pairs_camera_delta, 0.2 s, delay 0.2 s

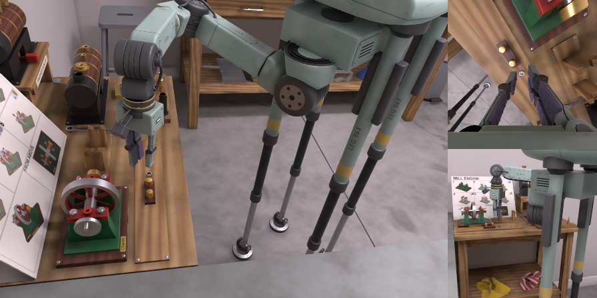R -185 19 846, -9 75 65, -92 -32 23, 21. Base. Camera 666, 9 -75 -65

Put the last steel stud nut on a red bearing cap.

position x=+4 y=+19 z=+33 rotation rx=+0.2 ry=-1.7 rz=-1.6 | base forward=+0 left=+0 turn_left=+0.0
